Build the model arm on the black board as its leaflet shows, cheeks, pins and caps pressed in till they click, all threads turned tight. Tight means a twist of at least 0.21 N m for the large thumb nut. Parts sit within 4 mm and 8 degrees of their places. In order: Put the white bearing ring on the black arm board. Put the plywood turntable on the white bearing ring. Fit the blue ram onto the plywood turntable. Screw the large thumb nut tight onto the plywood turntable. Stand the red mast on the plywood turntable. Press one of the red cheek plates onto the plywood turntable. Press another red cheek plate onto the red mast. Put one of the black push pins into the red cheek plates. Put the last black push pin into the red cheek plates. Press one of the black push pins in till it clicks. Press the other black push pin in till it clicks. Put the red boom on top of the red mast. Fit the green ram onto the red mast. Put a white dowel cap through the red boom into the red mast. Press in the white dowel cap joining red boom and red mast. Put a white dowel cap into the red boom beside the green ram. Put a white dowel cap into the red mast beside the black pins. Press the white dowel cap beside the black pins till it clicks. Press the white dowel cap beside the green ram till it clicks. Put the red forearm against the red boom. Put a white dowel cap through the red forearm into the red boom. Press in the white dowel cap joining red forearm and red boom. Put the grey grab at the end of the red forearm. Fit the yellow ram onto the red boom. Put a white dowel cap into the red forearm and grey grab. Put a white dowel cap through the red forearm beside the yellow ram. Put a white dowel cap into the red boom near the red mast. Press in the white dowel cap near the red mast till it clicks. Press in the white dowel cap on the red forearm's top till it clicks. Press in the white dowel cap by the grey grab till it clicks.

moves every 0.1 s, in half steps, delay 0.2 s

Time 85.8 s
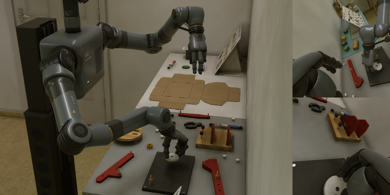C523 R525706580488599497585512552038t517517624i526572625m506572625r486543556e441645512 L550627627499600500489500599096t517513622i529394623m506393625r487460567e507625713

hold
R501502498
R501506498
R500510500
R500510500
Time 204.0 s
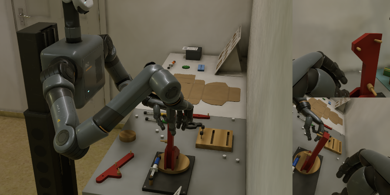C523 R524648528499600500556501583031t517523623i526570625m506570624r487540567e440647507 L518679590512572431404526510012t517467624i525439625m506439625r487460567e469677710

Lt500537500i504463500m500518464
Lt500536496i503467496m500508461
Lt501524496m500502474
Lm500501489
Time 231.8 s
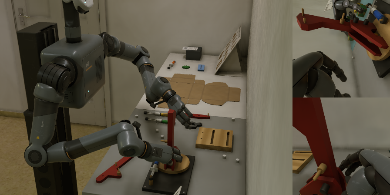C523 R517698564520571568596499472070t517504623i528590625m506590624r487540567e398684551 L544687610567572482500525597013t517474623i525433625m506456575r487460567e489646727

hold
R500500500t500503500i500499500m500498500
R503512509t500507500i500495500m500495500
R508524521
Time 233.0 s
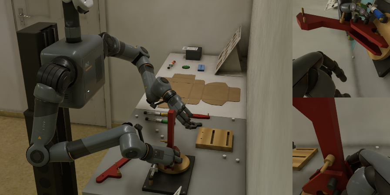C523 R519703568520571568596499472053t517511623i527580625m506580624r487540567e398685554 L544688610568572482500525597013t517474623i525433625m506456575r487460567e489646727

Rt502527495i499487498m500488497
Rt502525495m500487497r500500497
Rt502526495i499485498m500485497r500500497
R500500500r500500497
Rr500500497
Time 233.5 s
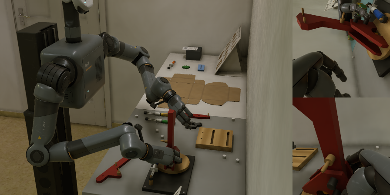C523 R519703569520571568596499472048t517516623i527579625m506579624r487540564e398685554 L544688610568571482500525597013t517474623i525433625m506456575r487460567e489646727

Rr500500497
hold
Rr500501498
Rt502524495m500487497r500501498
Rt501512499i500494500m500494499r500500499
Rt500499500i500501500m500500501r500499501
Rm500501500
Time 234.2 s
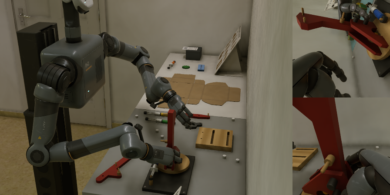C523 R519703568520571568596499472050t517514624i527580625m506580625r487540558e399685554 L544688610568571482500525597013t517474623i525433625m506456575r487460567e489646727

Rt500499500i500501500m500501500
Rt500498500i500502500m500502499
Rt500497500i500503500m500503500
Rt500491500i501509500m500509500r500500503
R500500500t500493500i501506500m500507500r500500505
Rm500504500r500500506
Rr500500505
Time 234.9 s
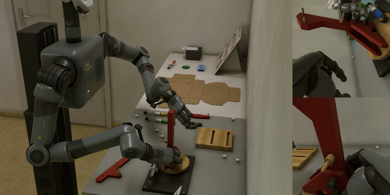C523 R519703569520571568596499472058t517510624i527585625m506585625r487540559e398685554 L544688610568571482500525597013t517474623i525433625m506456575r487460567e489646727

hold
hold
R498484493t500498500i500502500m500502500
R496468486
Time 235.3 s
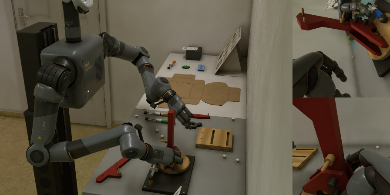C523 R519703569520571568596499472067t517505624i527588625m506589625r487540566e398685554 L544688610568571482500525597013t517474623i525433625m506456575r487460567e489646727

R495458482
R494452479
R495454484
R497464491
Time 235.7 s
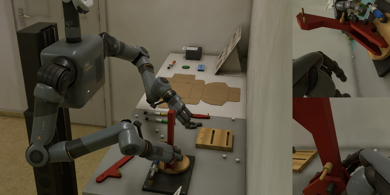C523 R518696565520571567596499472070t517504624i528590625m506590625r487540566e399685551 L544688610568571482500525597013t517474623i525433625m506456575r487460567e489646727

R499478496
hold
R500498500
hold
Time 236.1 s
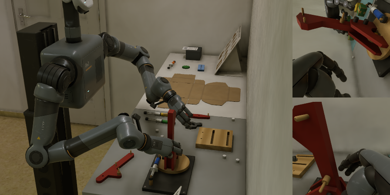C523 R518689563520571567596499472071t517504624i528590625m506590625r487540566e400684549 L544688610568571482500525597013t517474623i525433625m506456575r487460567e489646727

hold
R504514514t500502500i500498500m500497500
R508526528t500505500i500496500m500495500
R509526526
R505518516t500504500i500496500m500495500
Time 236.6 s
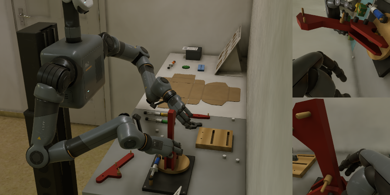C523 R518692566520571568596499472067t517505624i527588625m506588625r487540566e400685551 L544688610568571482500525597013t517474623i525433625m506456575r487460567e489646727

R502508507t500504500i500496500m500495500
Rt500504500i500496500m500495500
R500500500t500504500i500496500m500495500
Rt500504500i500496500m500495500
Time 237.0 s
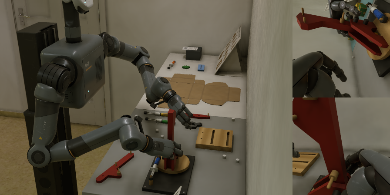C523 R519694568520571568596499472056t517510624i527583625m506582625r487540566e400685552 L544688610568571482500525597013t517474623i525433625m506456575r487460567e489646727

Rt500504500i500495500m500495500
Rt500499500i500495500m500500499
Rt500501500i500499500m500499500
Rt501508500i500497500m500495499r500500499
Rt501518498i500493499m500491498r500500497
Rt502526495i499488498m500487496
Rt502526495i499487498m500486497r500500497
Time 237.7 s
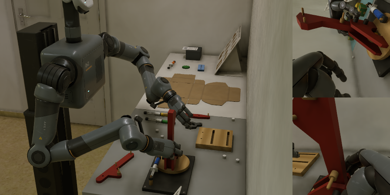C523 R519694568520571568596499472051t517512624i527579625m506579625r487540566e400685552 L544688610568571482500525597013t517474623i525433625m506456575r487460567e489646727

Rt502527494i499486497m500485496r500500497
Ri499486498r500500497
Rm500485496r500500497
Rt502525495i499487498
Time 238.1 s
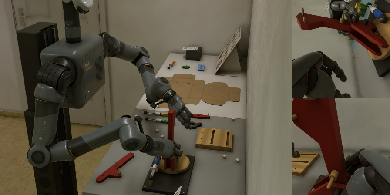C523 R519695569520571568596499472047t517515623i526578625m506578625r487540562e400685552 L544688610568571482500525597013t517474623i525433625m506456575r487460567e489646727

Rt501512499i500494500m500493499
Rt500499500i500500499m500500501r500500502
Ri500501500m500501500r500500502
Rt500499500i500501500m500502500
Rt500499500i500502500m500502499
Rt500497500i500503500m500503500
Rt500491500i501509500m500508500r500500502
Rt500492500i501507500r500500504
Rt500495500r500500504
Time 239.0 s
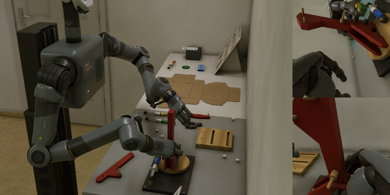C523 R519694568520571568596499472055t517511624i527583625m506582625r487540561e400685552 L544688610568571482500525597013t517474623i525433625m506456575r487460567e489646727

Rr500500503
hold
hold
R499498498
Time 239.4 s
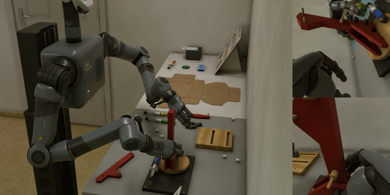C523 R519694568520571568596499472068t516504624i527589625m506589625r487540566e400685552 L544688610568571482500525597013t517474623i525433625m506456575r487460567e489646727

R496486486
R491472474
R491466468
R491468468501500502500
R494478479
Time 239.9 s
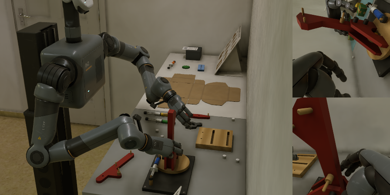C523 R518690565520571567596499472068t516504624i527589625m506589625r487540566e400685550 L544688610568571482500525597013t517474623i525433625m506456575r487460567e489646727

R496490493
hold
R500500500
hold
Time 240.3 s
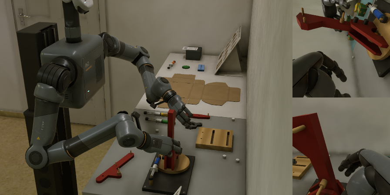C523 R517686561520571568596500472068t516504624i527589625m506589625r487540566e400684547 L544688610568571482500525597013t517474623i525433625m506456575r487460567e489646727

hold
L500498500
R500492500e501494504 L499492502e502490501
R500478500e501482504 L499480502e500478500
R500464500e501468502 L500466500e501466498
R498454499e500460500 L500454500e502458499
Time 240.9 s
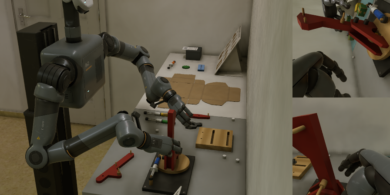C523 R517685561520571568596500472068t516504624i527589625m506589625r487540566e401682547 L544686610568571482500525597013t517474623i525433625m506456575r487460567e489644727

R498448499e503458497 L500448500e504452501
R500454500e501460498 L500454500e502456501
R500460500e500460500 L500460500e501460498
R500460500e500460500 L500458500e501460498
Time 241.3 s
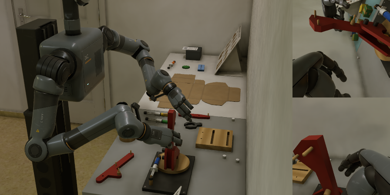C523 R517675561520571568596500472068t516504624i527589625m506589625r487540566e401673547 L544676610568571482500525597013t517474623i525433625m506456575r487460567e490634727

R500460500e500460500 L498460499e501460498
R500460500e500460500 L498460499e501460498
R500462500e500460500 L500462500e501462498
R500462500e499460502 L500462500e501462498
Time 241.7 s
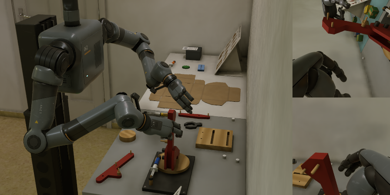C523 R517666561520571568596500472068t516504624i527589625m506589625r487540566e401664547 L544667610568571482500525597013t517474623i525433625m506456575r487460567e490625727

R500464500e498460501 L500464500e499464498
R500472500e495460503 L500472500e497468497
R500484500e495474503 L500484500e497482497
hold
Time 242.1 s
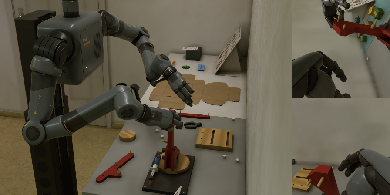C523 R517658561520571568596500472068t516504624i527589625m506589625r487540566e401655547 L544659610568571482500525597013t517474623i525433625m506456575r487460567e489617727

hold
hold
hold
R498500499499498498500i500499500m500499500
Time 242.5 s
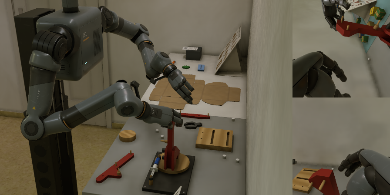C523 R517657561520571568596500472068t516504624i527589625m506589625r487540566e401654547 L544658610568572482500525597013t517474623i525433625m506456575r487460567e489616727

R487504494492488491500t500506500i499493500m500494500
R476508482486478483500t500512500i499488500m500488500
R464504462480466475500i499488500m500488500
R455500442477458472500t500511500i500495500m500495500
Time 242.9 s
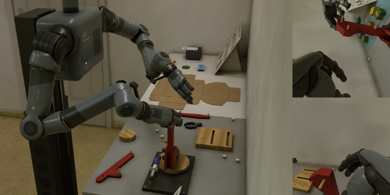C523 R516657560519572567597496476065t516505624i527587625m506587625r487540566e399653546 L544658610568571482500525597013t517474623i525433625m506456575r487460567e489616727

R453498435477452472500t500503500i500495500m500495500e483472453
R450500439479448475500t500502500e496476459
R450506453480446477500i500499500m500498500
R446516471481444480500t501510498i500495499m500495498r500500499
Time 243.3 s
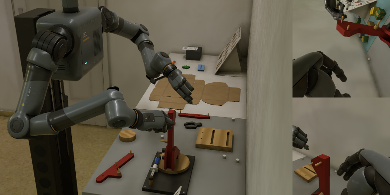C523 R505658548514580559595473514041t516518624i526575625m506576625r487540566e392646535 L544658610568571482500525597013t517474623i525433625m506456575r487460567e489616727

R443530489483444482500t500501500i500499500m500499500r500500501
R441538501483444482500t501508499i500495500m500495499r500500499
R441546515483442482500t500497501i500502501m500502501r500500501
R442552526484442483500i500502500
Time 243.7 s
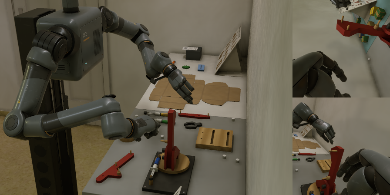C523 R493663542504586550575464555033t517522623i526572624m506572624r487540566e392643530 L544658610568571482500525597013t517474623i525433625m506456575r487460567e489616727

R443556530484444483500
R444558533483442482500m500501500
R446558534484442483500
R446556534484442483500
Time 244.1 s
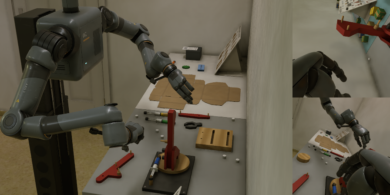C523 R479675547498592540539464585036t517521624i526573625m506573625r487540567e390641529 L544658610568571482500525597013t517474623i525433625m506456575r487460567e489616727

R448556532484442483500
R451554531484444483500
R451554529484444485500
R454552526483442486500
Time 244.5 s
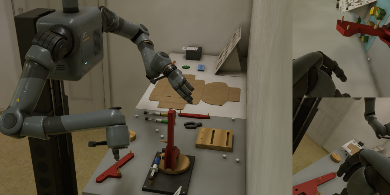C523 R468688554496596528493472596037t517520624i526573624m506573625r487540567e389640528 L544658610568571482500525597013t517474623i525433625m506456575r487460567e489616727

R458550522483442488500
R461548519483442488500
R466548517482442490500
R471546514483444493500e521504492
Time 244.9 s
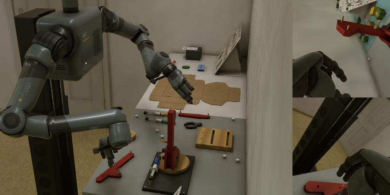C523 R459698559497599516455485588037t517520624i526573624m506573625r487540567e390638525 L544658610568571482500525597013t517474623i525433625m506456575r487460567e489616727

R479538508487454496500
R488528505490468499500
R495516503494482500500
R498506501498492499500
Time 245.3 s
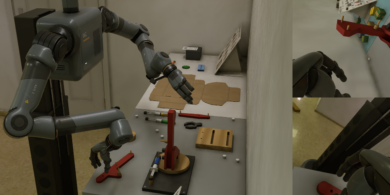C523 R452708561499600503422497563037t517520624i526573624m506573625r487540567e394638523 L544658610568571482500525597013t517474623i525433625m506456575r487460567e489616727

hold
hold
R501518502t500502500i500498500m500498500
R503536503t500505499i500499500
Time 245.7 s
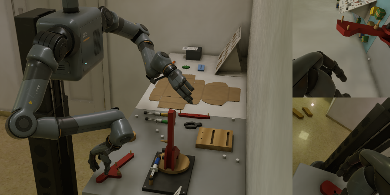C523 R452710561499600501417499555037t517520624i526573624m506573625r487540567e396639523 L544658610568571482500525597013t517474623i525433625m506456575r487460567e489616727

R502536501498500499500t500501500i500499500
R500526500i500499500
R500514500t500499500
hold
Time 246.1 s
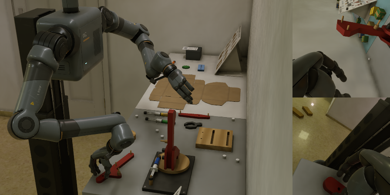C523 R452716562499600500417499556032t517523623i526572624m506572625r487540567e398640524 L544658610568571482500525597013t517474623i525433625m506456575r487460567e489616727

hold
hold
R501502498t500505500i500496500m500495500
hold
Ri500496500m500495500
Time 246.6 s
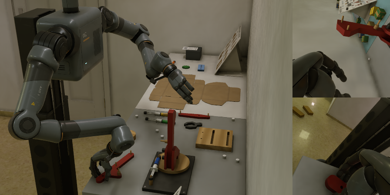C523 R452718561499600500417499556031t517523623i526571624m506570625r487540567e398641524 L544658610568571482500525597013t517474623i525433625m506456575r487460567e489616727

R498500499t500504500i500496500
Rt500499500i500496500m500500499
R500500500t500501500i500500499m500499500
Rt501513497i500495499m500493498r500500498
Rt503526492i499490497m500488496r500500497
Rt504533487i499485495m500484493
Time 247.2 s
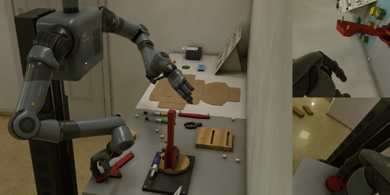C523 R452718561499600500417500556026t517525624i525567624m506567625r487540567e398641524 L544658610568571482500525597013t517474623i525433625m506456575r487460567e489616727

Rt504531488r500500497
Ri499484495m500483493r500500497
Rr500500497
R500496500r500500497 L500498500501498502500
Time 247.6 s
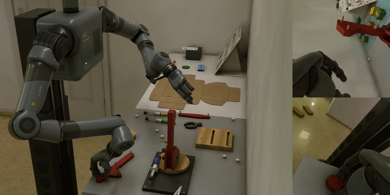C523 R452718561499600500417499556022t517528623i525566624m506566624r487540563e398641524 L544658610568571482500525597013t517474623i525433625m506456575r487460567e489616727

R500478500 L497492495505492510500
R501458502499500498500r500501497 L493482488512486521500
R512438516495498484500e479486494 L482472476520482529500
R526430531490494465500e476486497 L476466468526482537500
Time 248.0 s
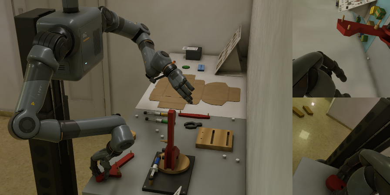C523 R452716561499600500417500556022t517528623i525566624m506566625r487540560e398640524 L544657610566574485496523597013t517474623i525433625m506456575r487460567e491615726

R546450548483492455500r500501499e494502506 L482466476523490547500
R565474560475492451500e517522518 L498470493515500553500
R580484560470494449500e535532523 L517476512504506556500
R582482553466496448500r500501499e544534526 L528484525494508553500
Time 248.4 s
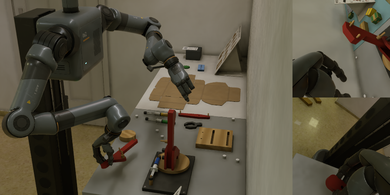C523 R461703569527596490418528550022t517528623i525566624m506566625r487541557e396640525 L540650605539592506482501598013t517474623i525433625m506456575r487460567e507600715

R579472541463496449500e546532527 L530488524490508545500
R575460527463498449500e547526523 L524492518490506532500
R569442513466498448500e544516514 L512496510494504519500
R563424500468494448500e541506502 L503500503498502508500
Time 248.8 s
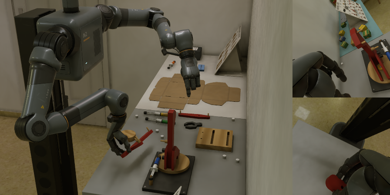C523 R480697578560573468436568535022t517528623i525566624m506566625r486543556e407647530 L544647609505600502488498599013t517474623i525433625m506456575r487460567e508592716

R552410493473492452500
R542402486479488454500
R532396478486482456500
R526396477492478458500 L500500500
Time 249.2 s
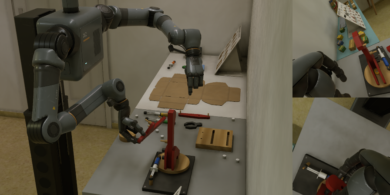C523 R494678578583538459465593515022t516528623i525566624m506566625r486543556e414646528 L545647610499600500490500599013t517474623i525433625m506456575r487460567e508592716

R532420476493480462500
R542448478492484466500
R545474484494490479500
R536492490
